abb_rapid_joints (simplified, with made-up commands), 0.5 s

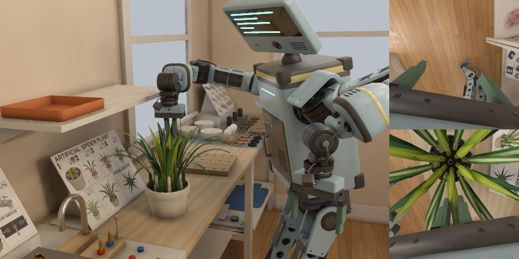R joints 113 25 -97 93 -78 90 -2, 463 -100 297, -3 -3 -100, 94 -35 -1, 15. L joints 56 133 -73 136 97 -57 45, 137 524 227, -1 2 -100, 63 -78 -2, 110. Torso joints 505. Base. Camera 517 1375 686, -9 -97 -24, -99 10 -2
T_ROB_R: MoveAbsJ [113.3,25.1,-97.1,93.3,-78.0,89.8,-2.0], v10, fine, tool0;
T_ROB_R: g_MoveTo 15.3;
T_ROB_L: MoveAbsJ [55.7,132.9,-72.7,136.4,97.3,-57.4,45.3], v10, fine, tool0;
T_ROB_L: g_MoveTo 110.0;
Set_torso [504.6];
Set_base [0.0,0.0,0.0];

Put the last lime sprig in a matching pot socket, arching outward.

T_ROB_R: MoveAbsJ [111.4,25.2,-98.0,93.8,-79.9,88.0,-1.7], v50, fine, tool0;
T_ROB_R: g_MoveTo 8.8;
T_ROB_L: MoveAbsJ [55.7,132.8,-72.6,136.3,97.3,-57.5,45.4], v10, fine, tool0;
